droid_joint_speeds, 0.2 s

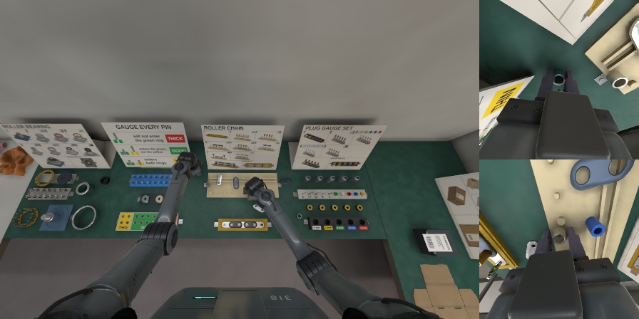R joints 0 2 -29 78 -9 -77 -52, 365 -65 28, 0 1 -100, 100 0 0, 35. L joints 16 3 -1 56 -9 -72 -51, 499 252 20, 0 0 -100, -86 -50 0, 24. Torso joints 642. Base. Head 0 69. Camera 216 0 950, 36 0 -93, 0 -100 0

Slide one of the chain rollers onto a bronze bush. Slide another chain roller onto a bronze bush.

[0.00, 0.00, 0.00, 0.00, 0.00, 0.00, 0.00, 0.82, 0.00, 0.00, 0.00, 0.00, 0.00, 0.00, 0.00, 0.82, 0.000, 0.000, 0.000, 0.00, 0.00, 0.00]
